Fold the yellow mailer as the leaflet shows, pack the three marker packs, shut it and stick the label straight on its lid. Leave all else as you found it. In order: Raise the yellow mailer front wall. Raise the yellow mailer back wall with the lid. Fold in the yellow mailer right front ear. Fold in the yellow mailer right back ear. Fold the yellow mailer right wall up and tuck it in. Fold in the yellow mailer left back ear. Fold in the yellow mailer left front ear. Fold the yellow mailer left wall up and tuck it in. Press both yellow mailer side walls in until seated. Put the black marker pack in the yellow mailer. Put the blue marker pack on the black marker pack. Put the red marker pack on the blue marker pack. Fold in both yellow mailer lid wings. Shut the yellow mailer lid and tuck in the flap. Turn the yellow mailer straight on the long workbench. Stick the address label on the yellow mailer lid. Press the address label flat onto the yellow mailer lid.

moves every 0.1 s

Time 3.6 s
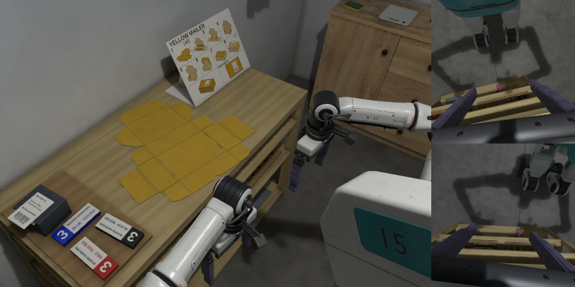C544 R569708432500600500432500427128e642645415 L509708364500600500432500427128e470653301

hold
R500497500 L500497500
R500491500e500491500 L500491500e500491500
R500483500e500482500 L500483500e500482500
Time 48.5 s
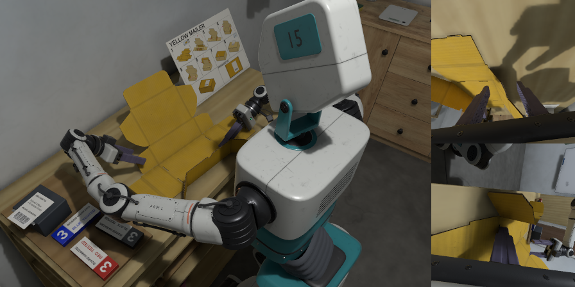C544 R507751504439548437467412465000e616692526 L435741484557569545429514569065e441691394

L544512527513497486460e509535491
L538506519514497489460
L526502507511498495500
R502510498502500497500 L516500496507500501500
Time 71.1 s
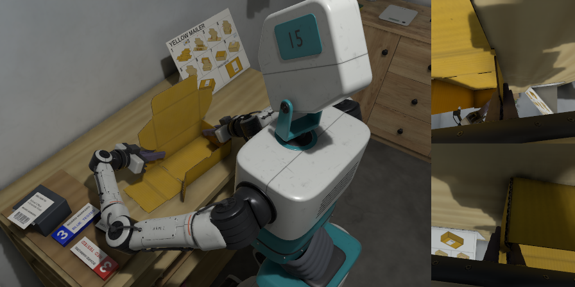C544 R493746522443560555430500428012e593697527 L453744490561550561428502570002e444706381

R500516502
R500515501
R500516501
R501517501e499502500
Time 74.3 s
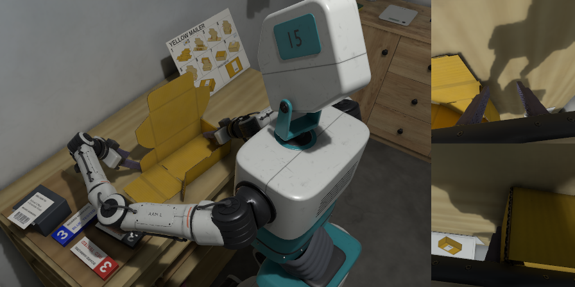C544 R493749522444563554430500428009e592697527 L428747485540578547429494570066e440693389

L524501498501500490500
L528500489504500488500
L535499488508500489500
L534497497510500490500
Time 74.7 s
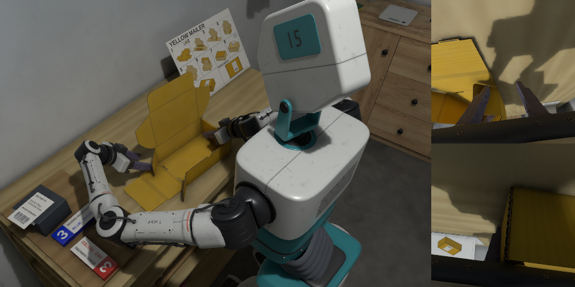C544 R493749522444563553431500428009e593697527 L440747482551569552428500570065e440698380

L530496507510500489485
R500504503 L525496517509500490500
L519496521508500492464
L514497518506500494500
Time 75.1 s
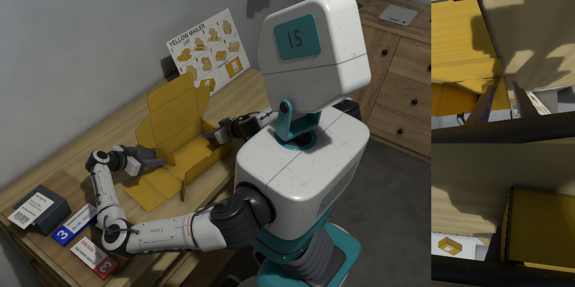C544 R493749522445564554430500429009e593697527 L451745487559553560428501570034e443706379

L509498512503500497466
L505499507
hold
hold
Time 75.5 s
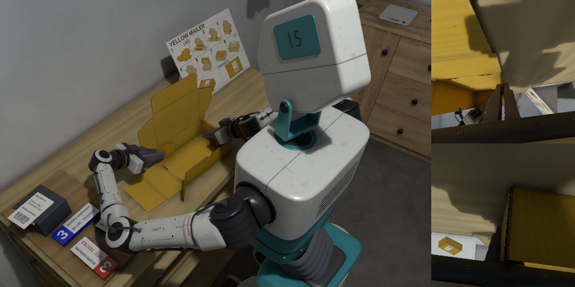C544 R493749522445563554430500428009e593697527 L453744490561551561429501570006e444707381

L503500502501500500514
hold
hold
L503500503500499499500
hold
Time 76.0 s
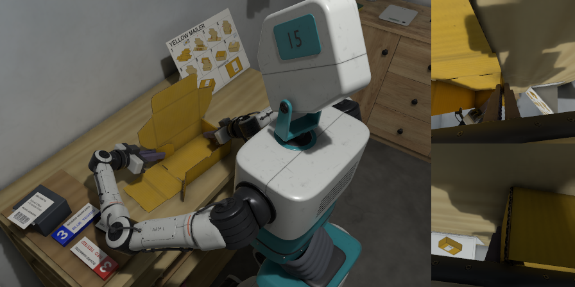C544 R493749522445564554430500428009e593697527 L453744490561550561429501570017e444707381

hold
L497500497500500501540
L484495482497500503540e492489486
L472490466494500506525e487481476
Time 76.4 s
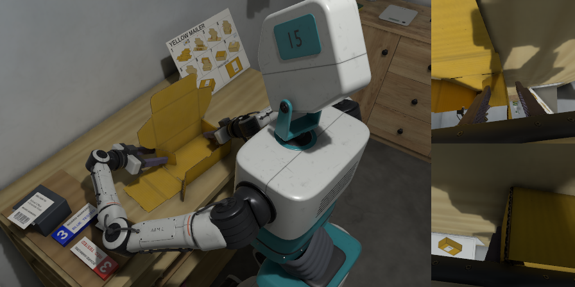C544 R493749522445564554430500428009e593697527 L449742485559554560429501570066e443705379

L465490452491500508500e487478468
L467494446491500509500e490480463
L487498445493500507500
L511501446495500504500
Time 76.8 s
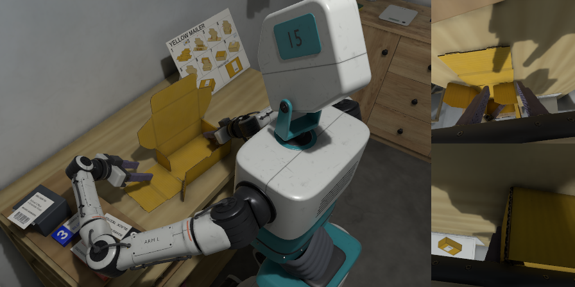C544 R493749522445564554430500428009e593697527 L441740462552567554428500569065e439697362

L529504448
L539505450499501501500
L544506450e514479443
L544505451499501500500
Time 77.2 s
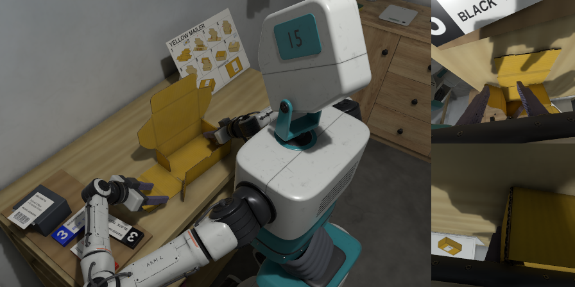C544 R493749522445564554430500428009e593697527 L457742440550569552428499569065e444691336

L544506453499501500500
L545507460499501500500
L545510476498501501500
L543513495497501502500
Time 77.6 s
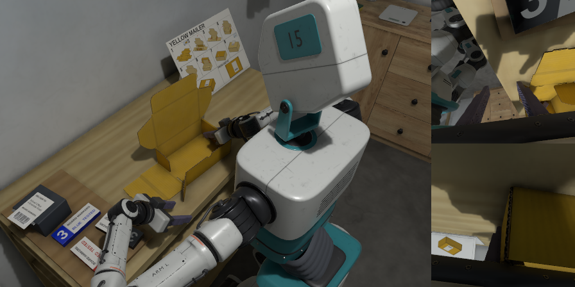C544 R493749522445563554430500428009e593697527 L477746426548572550428499570065e451680319

L535512513496500502500
L521508526497500502500
L487505535497501503500
L456504539497500504500
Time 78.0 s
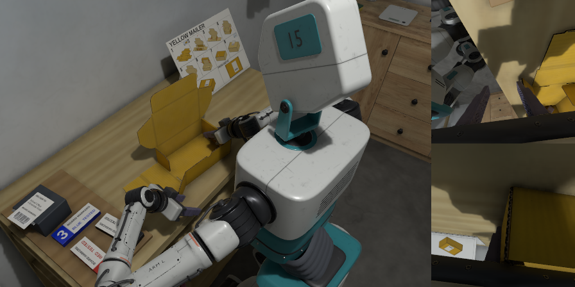C544 R493749522445564554430500429009e592697527 L478749438545576547429500570065e447690329

L459501536495500506500
L479499531492500509500e485510546
L496497534490500510500
L506495537491499510484
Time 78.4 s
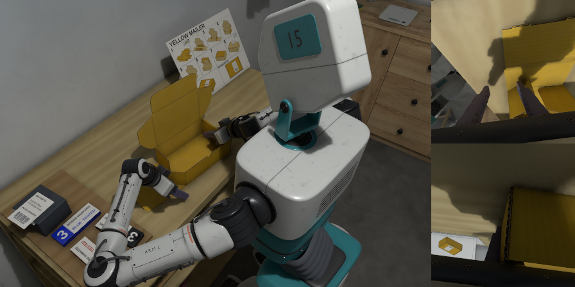C544 R493749522445564554430500428009e593697527 L471748453536586536429500570065e440696350

L520493534495500506500
L528491528499500502464
L525493521
L517496515500500500460
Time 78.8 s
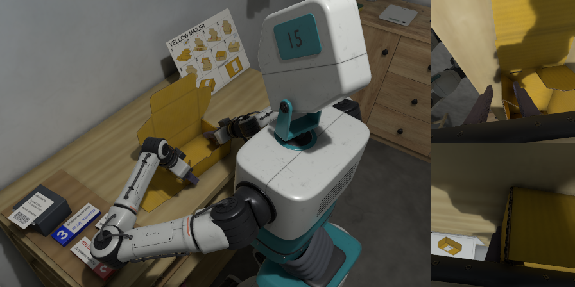C544 R493749522445564554430500428009e593697527 L481745464532588534428499570038e439699368

L508498508500500500460
L503500502501500500472
hold
L503500498500502499512
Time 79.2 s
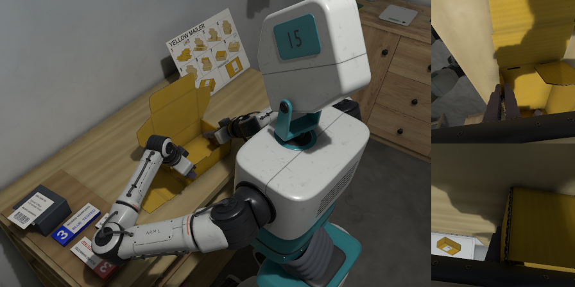C544 R493749522444564553431500428009e593697527 L482745465530589535427498568008e439699371

L502500499
hold
hold
hold
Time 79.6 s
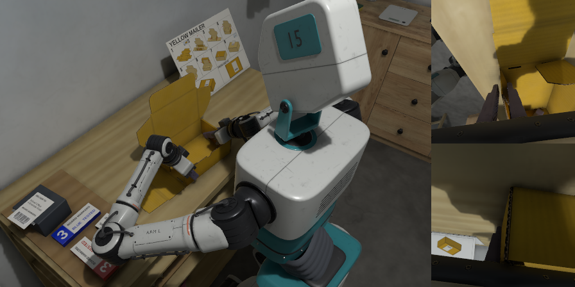C544 R493749522444564553431500428009e593697527 L482745465531588535428498570020e439699371

hold
L498499498500500499540
L487489489501500498540
L474478480502500497525
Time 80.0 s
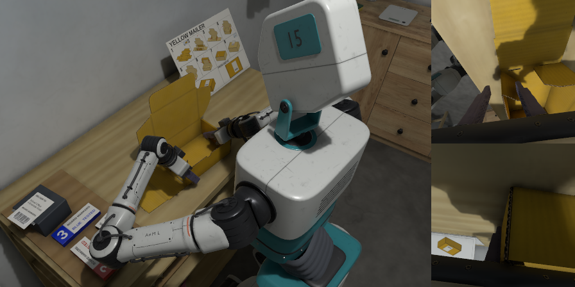C544 R493749522445564554431500428009e593697527 L478741462533587536428499570066e439698368

L463479473504500496500
L457485471504499495500
L457492475501492495500
L462498483496483496500
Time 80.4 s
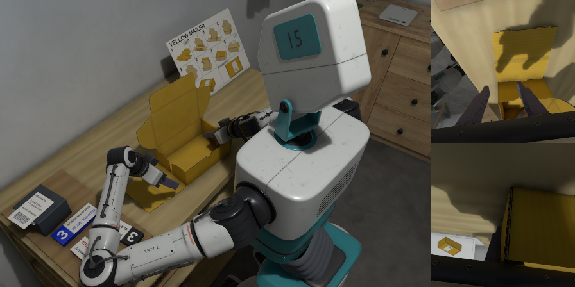C544 R493749522445564554431500428009e593697527 L460735450536584541422502563066e439693350

L468505492489472498500
L473509498484463499500e496491505
L476511499482459499500
L476511498481458499500
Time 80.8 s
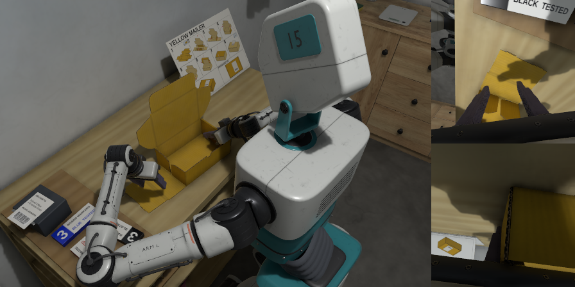C544 R493749522445564554430500428009e593697527 L449739448516592535401513511066e438689350

L476510498482458499500
L477510498482459499500
L478510497482459498500
L480509497483461499500
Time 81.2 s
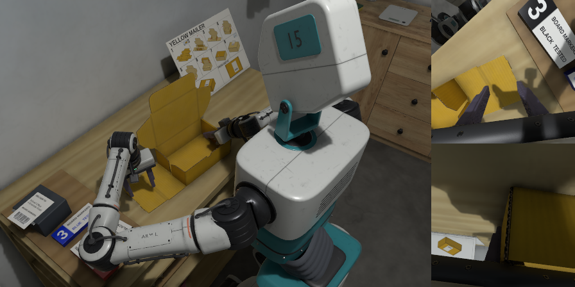C544 R493749522445564554430500428009e593697527 L439743447503599514415510448066e436690362

L487505498489476500500
L496502500496492500500
hold
hold
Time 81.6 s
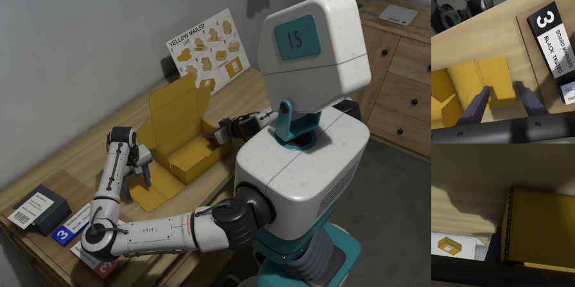C544 R493749522445564554430500428009e593697527 L437744447501600508423506436066e436690368

L500513501496502496500
L501524501492504493500
L502523502494503495500
L503515504
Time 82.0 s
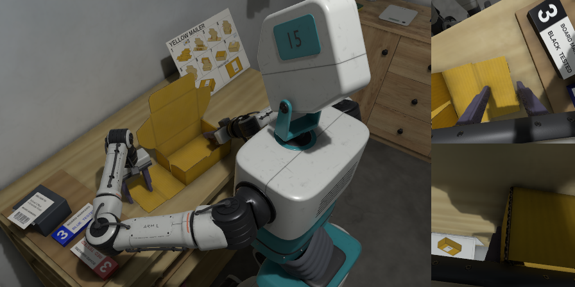C544 R493749522445564554430500428009e593697527 L438752448508600500421506438066e437692373

R499503501 L505508506
R498504501 L507503508
R497504500 L508502508504500503500
R496505499 L506500506508500505500e499499486
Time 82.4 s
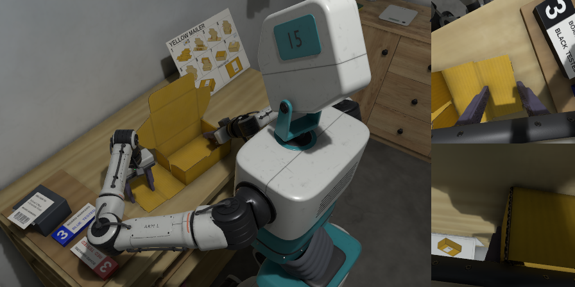C544 R493750522445565553430500428009e592697527 L439753449504600503422505438068e437693374

L507498506511500507500
L506496507512498508500
R495505498 L504497509509488505500
L502498510505480501500
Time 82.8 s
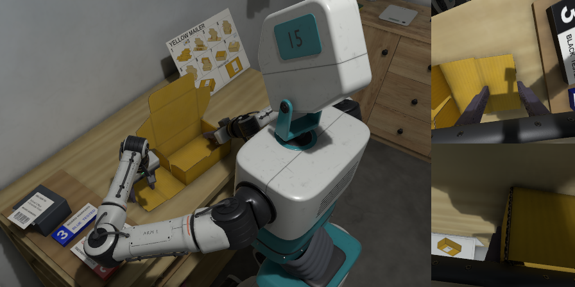C544 R493750522445565553431500428009e593697527 L438752450491599514431503428068e437693367

L503496509503486499500
L506492507503497499500
R496504498 L508487507503502499500
L509485508503503498500
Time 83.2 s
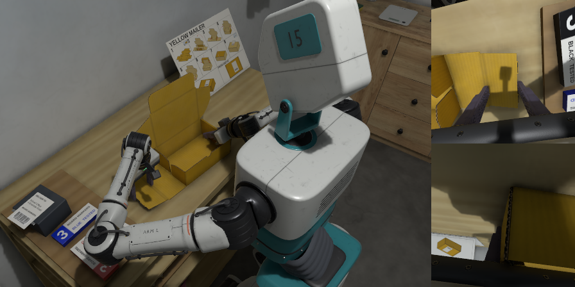C544 R493750522445565553431500428009e593697527 L438748451488598514436503424068e437693368

R496504499 L511482511503503499500
R497503499 L514479513504503500500
R497503500 L517478516505503501500
R498502500 L519481518505503501500
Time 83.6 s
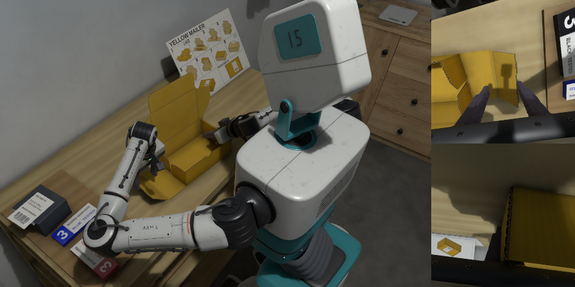C544 R493750522445565553431500428009e593697527 L443739455486597518432504426067e436690371

R498502501 L520485520505502502500
R499502502 L518488519505502502500
L512493513
L504498505502500500500
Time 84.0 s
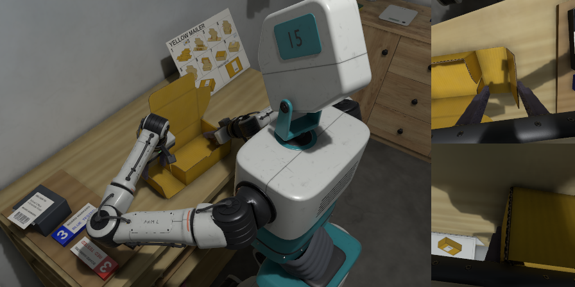C544 R493749522445564554430500428009e593697527 L449734461484596523431506428066e437690377

L501500501501500500500
hold
L499501500
L491500495
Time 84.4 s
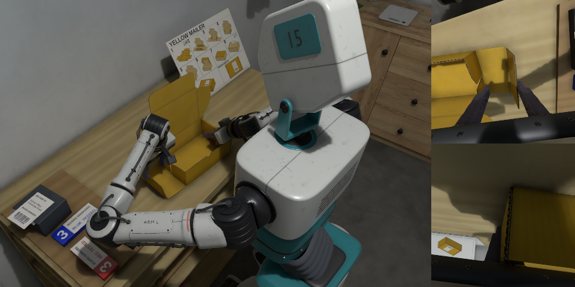C544 R493749522445564554430500428009e593697527 L449735461484596523430506428066e437690377

L481499488501499499460e497495480
L470501483506499495460e497496459
L461504482511500490460
L456505480514500488500
